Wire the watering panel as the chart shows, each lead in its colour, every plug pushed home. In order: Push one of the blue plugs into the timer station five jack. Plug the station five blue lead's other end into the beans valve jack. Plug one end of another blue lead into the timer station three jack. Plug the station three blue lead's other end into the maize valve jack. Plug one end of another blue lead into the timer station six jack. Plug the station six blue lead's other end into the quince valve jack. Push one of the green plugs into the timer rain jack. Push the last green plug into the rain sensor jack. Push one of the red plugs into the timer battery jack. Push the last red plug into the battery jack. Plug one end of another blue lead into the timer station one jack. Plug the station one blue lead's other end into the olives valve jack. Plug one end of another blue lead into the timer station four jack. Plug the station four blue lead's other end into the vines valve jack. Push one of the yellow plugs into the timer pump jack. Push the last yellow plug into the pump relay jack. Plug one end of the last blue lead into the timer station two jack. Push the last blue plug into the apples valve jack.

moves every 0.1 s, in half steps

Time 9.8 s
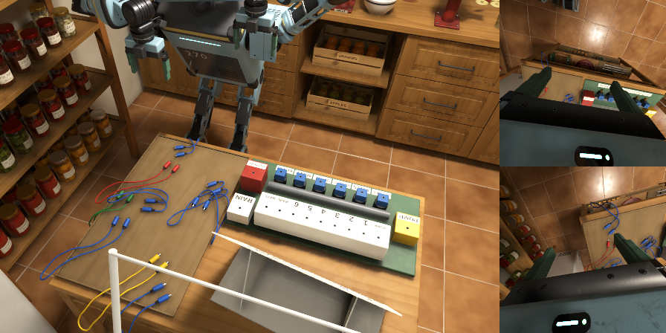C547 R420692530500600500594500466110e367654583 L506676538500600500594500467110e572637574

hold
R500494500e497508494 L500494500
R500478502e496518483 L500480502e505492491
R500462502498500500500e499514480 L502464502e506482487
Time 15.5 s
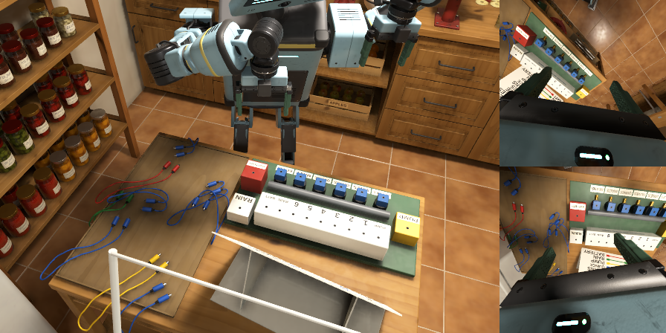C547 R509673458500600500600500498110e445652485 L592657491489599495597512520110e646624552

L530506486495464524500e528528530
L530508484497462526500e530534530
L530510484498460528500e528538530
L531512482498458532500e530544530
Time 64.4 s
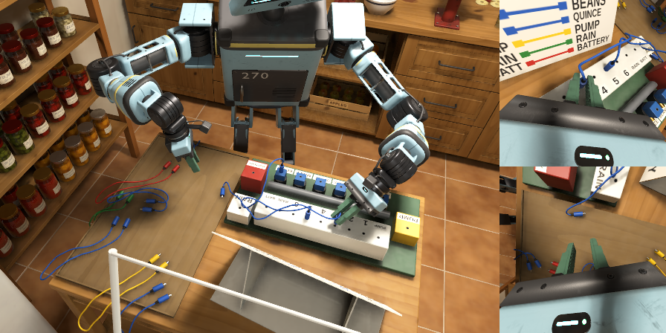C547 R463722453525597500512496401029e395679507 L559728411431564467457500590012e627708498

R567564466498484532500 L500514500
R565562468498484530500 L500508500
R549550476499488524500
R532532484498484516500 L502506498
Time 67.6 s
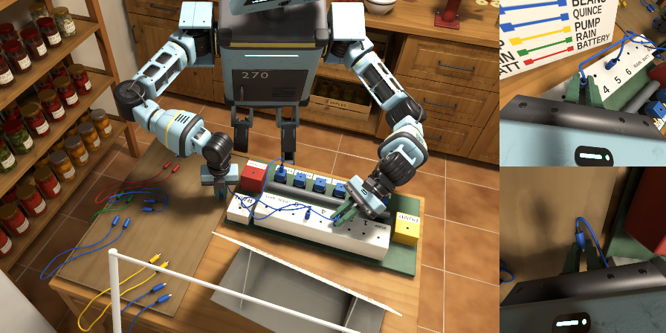C547 R478755453499600500600501502013e414689493 L558730411430564467457500590012e626709498

R504504499
hold
hold
hold
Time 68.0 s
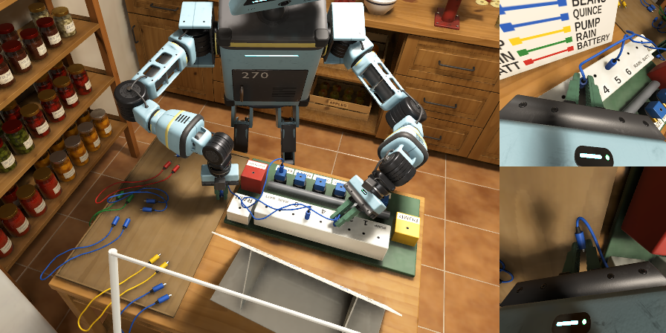C547 R478755453499600500600501502013e414689493 L558730411430564467457500590012e626709498

hold
hold
hold
hold
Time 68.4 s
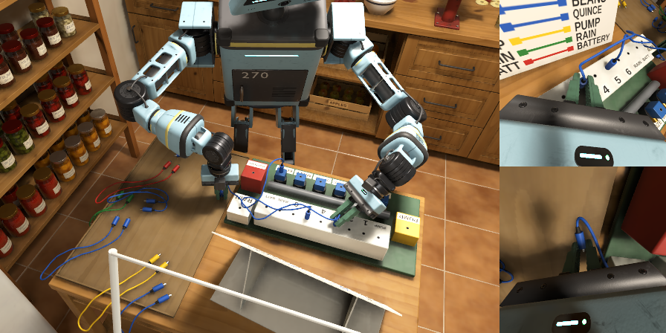C547 R478755453500600500600500502013e414689493 L558730411430564467457500590012e626709498

hold
R502490500 L502512498
R500474500 L502516498
R500454498 L502520498
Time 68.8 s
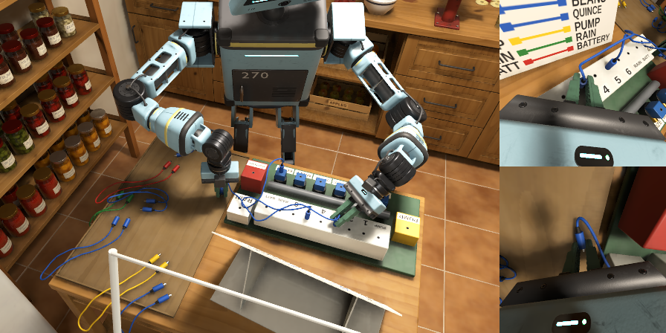C547 R478751453500600500600500502013e413688493 L558730411430563467457500590012e626709498

R500448498 L502524498
R500458498 L502524498
R500480498 L502524498
R500494498
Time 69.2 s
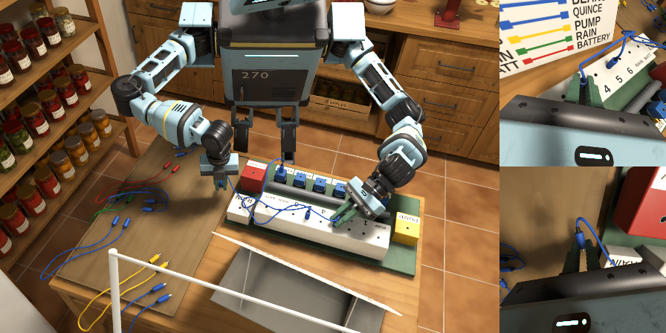C547 R478744453500600500600500502013e413685493 L558732411430563467457500590012e626710499

R500498498
hold
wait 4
R502502496
hold
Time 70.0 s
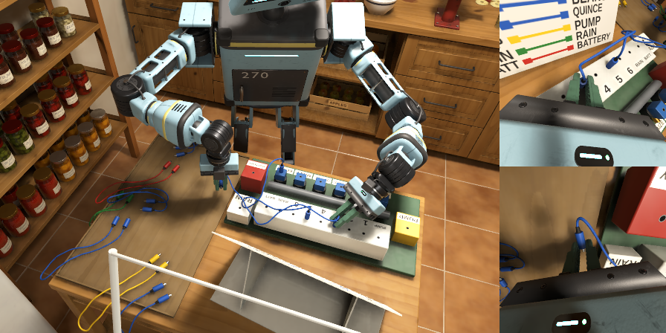C547 R478744453500600500600500502013e413684493 L558732411430563467457500590012e626710499

hold
hold
R500502498500546500500e498494500 L502510500
R500500498500592500500 L500504500502500496511
R500500498500608498500
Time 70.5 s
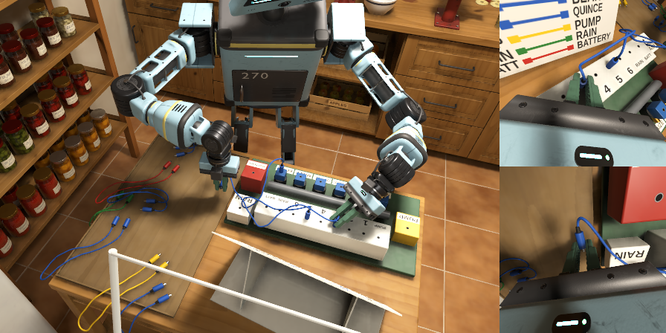C547 R478744452500600500595500469013e413684492 L558732411430564467457500590013e627710498

R500498500500608498500 L502500502
R500500502502610500500 L509488505
R500500500502610500500 L519476508
R500502500500610500500e500500500 L526458515
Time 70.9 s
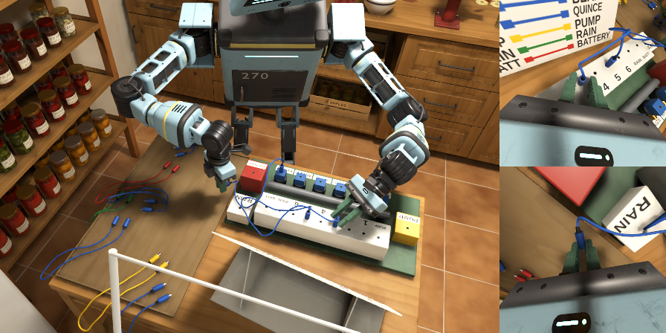C547 R478744452500600500543500410013e413686493 L560729412431565468457500590023e628708499

R500498500500602498500 L529438522
R504482501499566494500 L515420524
R510464501497526490500 L495410526500500500511
R516434500494510481500 L478404527500500502500
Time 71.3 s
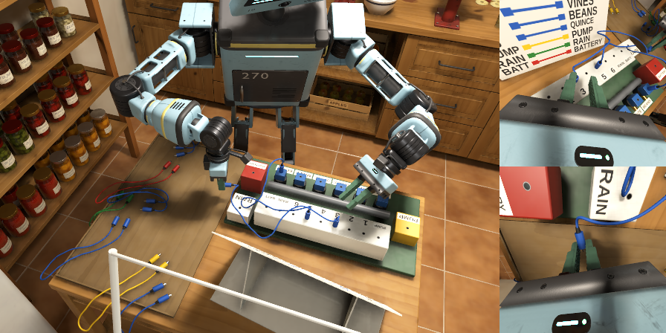C547 R480740452504600498494499400013e412684493 L563713417431565467457500590031e633702500

R520410501493510473500 L470408530
R524396503492510469500 L457424539503498508500
R526394501492510469500 L441442549508496517500
R528406502492510467500e478476517 L428464557513494524500
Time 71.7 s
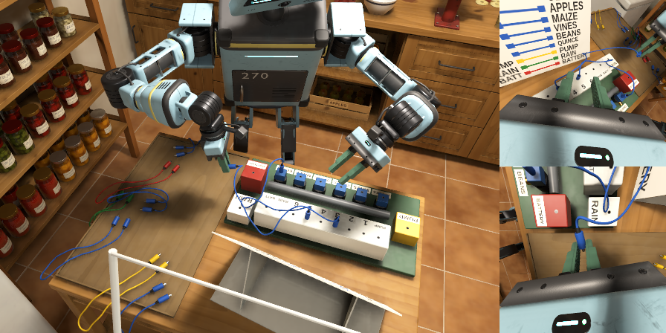C547 R484719453525597491486495401013e406679497 L554697425427561467456495589034e634698499

R528414502492510465500 L419478566514494530500
R526422501492510465500 L414486570514492534500
R528428502492510465500 L414486572516492534500
R526440501494510465500 L414484570516492534500
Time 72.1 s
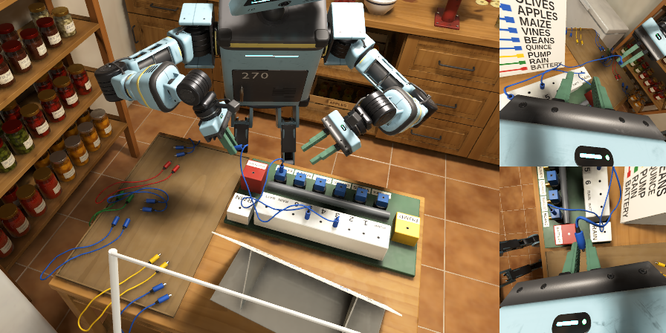C547 R491701453548586483477494403013e402677501 L536692440417545469454475585034e633704501

R526450501494508465500 L414486570516492534500
R526460501494508465500 L419488568514492532500
R526468499494508465500 L426488561512492530500
R531482498496506469500 L446490545511494522500
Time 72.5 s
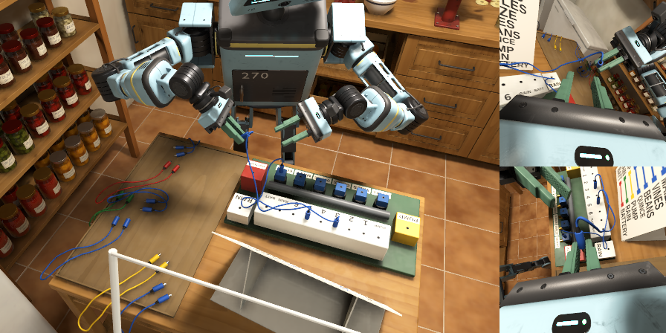C547 R496692453567571476469497405013e398680504 L518689455410528467458455579034e628712501

R533494496497504475500 L466494528506496513500
R533506494498504486500 L484498512503498506500
R527512491499502494500
R515510494
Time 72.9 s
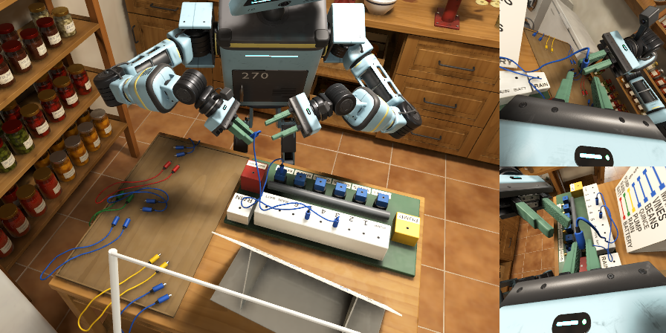C547 R503692452574562473467499406013e399684503 L513688458409523467459450577034e625715501

hold
hold
hold
hold
hold
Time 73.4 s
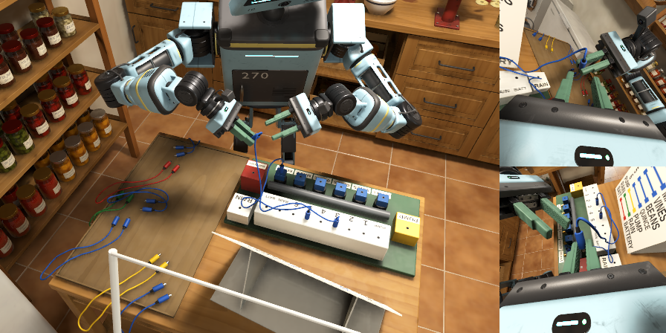C547 R503693452574562473467499406013e400684503 L514688458409523467460450577034e625715501

R500500502
hold
hold
hold
L491498493
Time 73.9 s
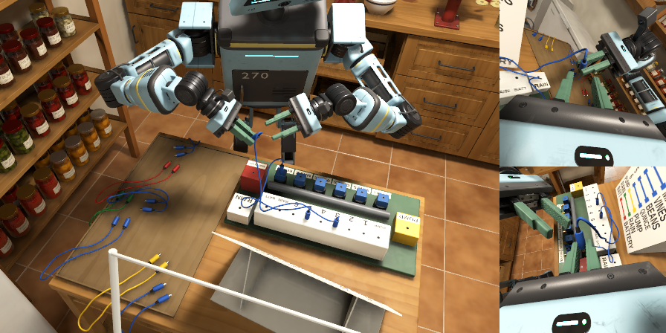C547 R503693452574562473467499406013e400684503 L514688458409523467459450577034e625715501

L480494485
L465492475
L457492470
L461498475
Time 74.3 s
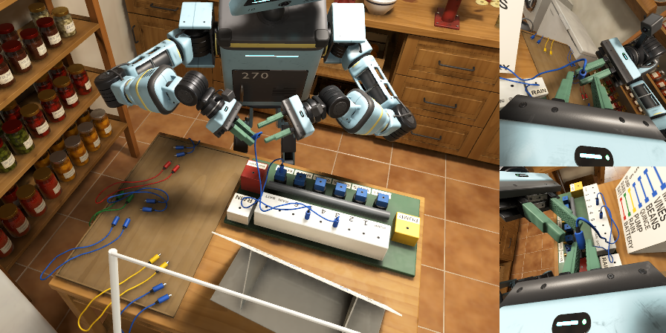C547 R503693452574562473467499406013e400684503 L507687454409523467460450577034e618714496

L472504486
L485504494
hold
hold
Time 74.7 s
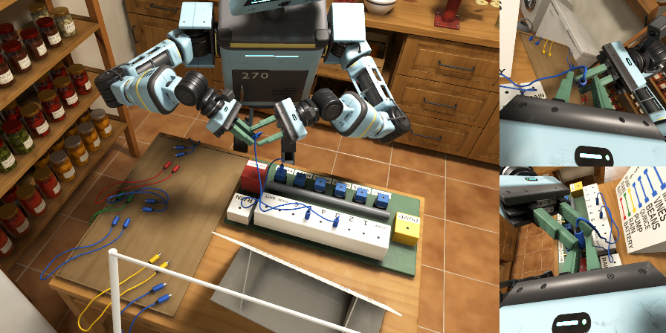C547 R503693452574562473467499406013e400684503 L503687452409523467460450577034e615715494

L500502500500500500466
hold
hold
hold
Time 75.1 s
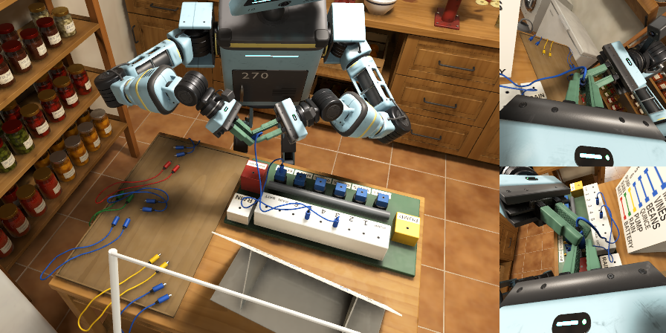C547 R503693452574562474467499406013e400684503 L503687451409523467459450577012e615715494

hold
hold
R502498500500502500515
hold
R500500500
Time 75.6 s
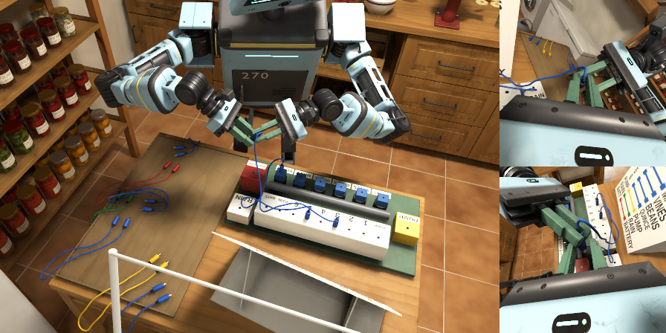C547 R503693452574562473466499406028e400684503 L503688452409523467460450577012e615715494

hold
hold
L500498500
hold
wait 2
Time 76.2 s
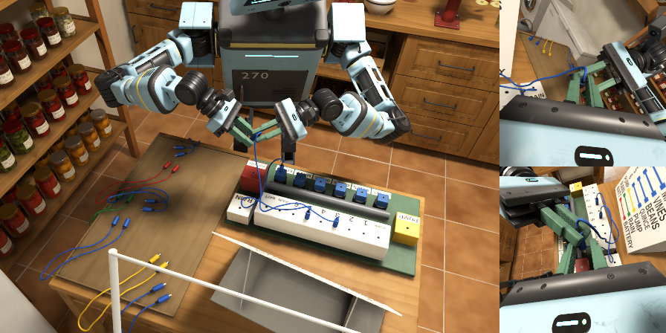C547 R503693452574562473466499406028e400684503 L503687452409523467459450577012e615715494

R485496504500500500503 L506494501
R468492510 L516488500498500500500e516486500
R440494511501498506500e465488534 L526486501497502496500
R416502509502494512500e460486543 L532492502494504487500
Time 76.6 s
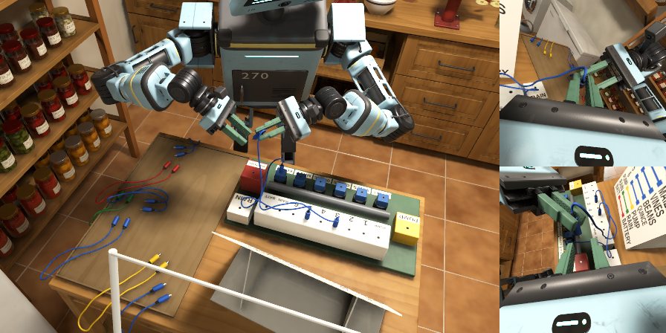C547 R496692453573563474467499406031e395683507 L506686452409524467459452577012e618712494

R399516503503494521500e462490546 L532504504491506479500
R392532496505492525500e469492540 L528518506488508470500
R390542492506490529500 L523528507486508466500
R388542492506490529500 L524528505486508466500
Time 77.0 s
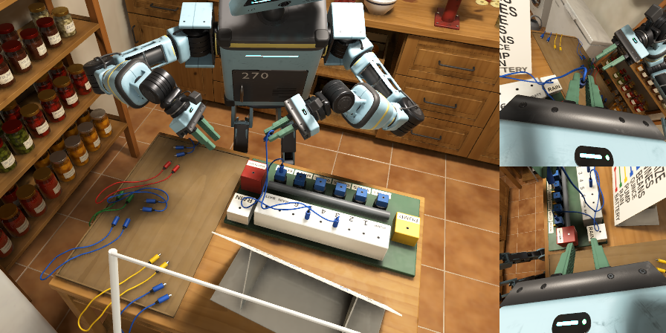C547 R473698453562576480473497404031e388681516 L512689453414539468455467583012e623705494

R390542492504492529500 L526528505486510466500
R392548492504492529500 L528528506486510466500
R396556493507492527500 L528528506484508468500
R402564494507492525500 L530532504486508468500
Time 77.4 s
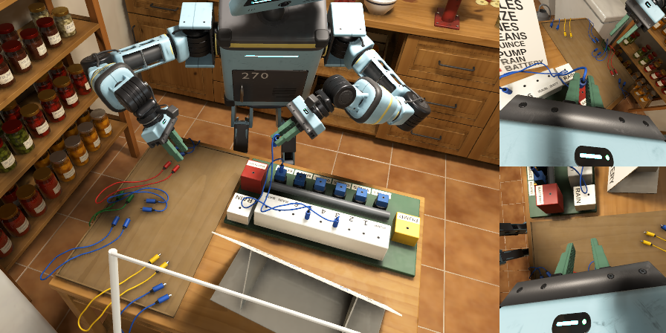C547 R450708452547587487480496402031e385682521 L518695454423556468455488589012e625699493

R404570492505492525500 L538544505489506474500
R406570492505492525500 L548554506492504483500
R408572494507490525500e497504506 L561568510497502492500
R408568494507490523500e497502506 L567576509
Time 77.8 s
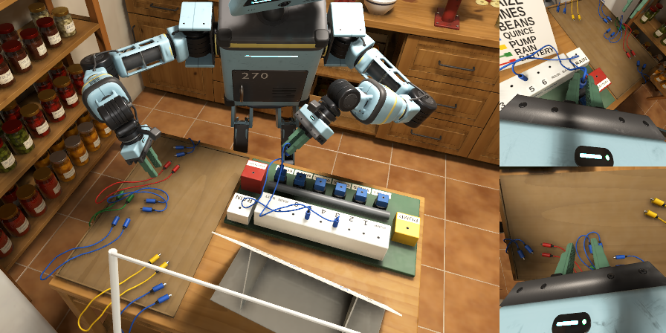C547 R430723450532595494487497401031e383684524 L528706455431564467457500590012e633700499

R412564493505492523500 L560582508
R424558494503494521500 L544578506
R448540495502496512500 L524564503
R472522498503498506500 L510550501e512512520
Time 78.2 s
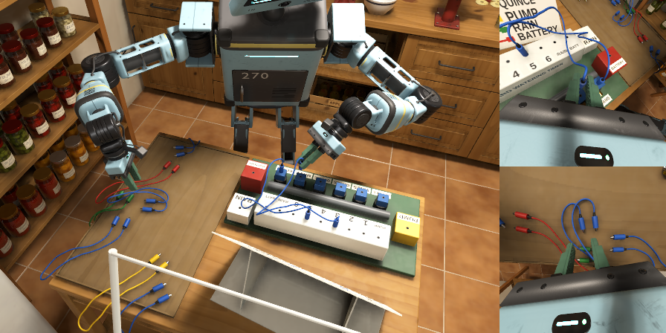C547 R414735449519598498493500400031e383685524 L538722457430564468457499590012e642707510

R490506499 L504530501
R498500500500500502500 L502514500500500498500
hold
R500500500
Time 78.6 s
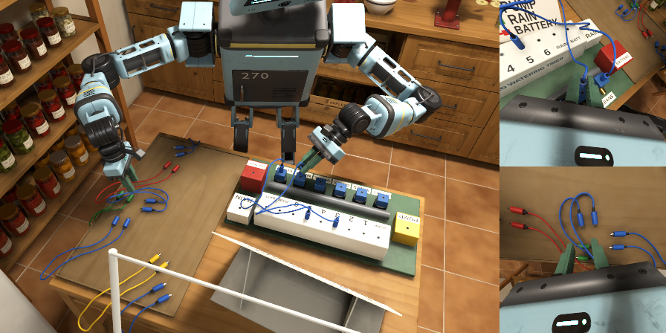C547 R412736449517598499493500400031e383685524 L539726457431565468457500590012e642707511

hold
hold
R505512491500502500497 L501504504
R513528479 L503510510
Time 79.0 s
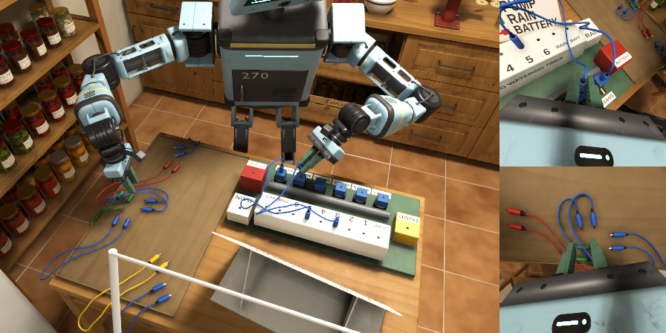C547 R413737448517598499492500400028e384686524 L539727458431565467457500590012e642707512

R520550468500504500500 L504514515
R523564461500504500500 L504516515
R518564468500504500500 L503516510
R512554481 L501516504
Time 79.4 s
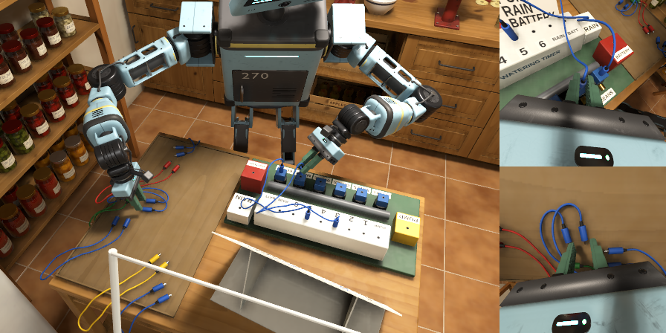C547 R417750441517598499490501401028e389691517 L539730460431565468457500590012e644709514

R505538493 L500516502
R500524498498500500472 L500518500
R500512498 L500514500
L500512500
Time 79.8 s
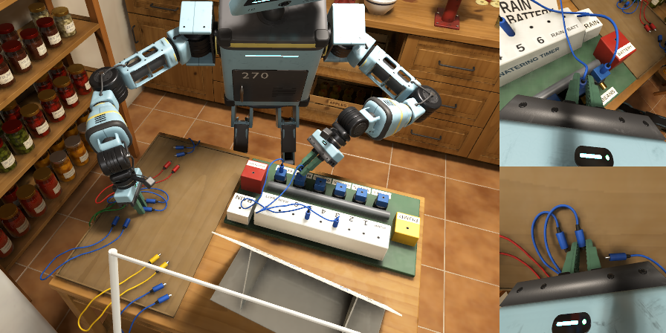C547 R417754440518598498489500401013e390693516 L539733460431564467457500590012e644710515

L500510500500500500500
hold
hold
hold
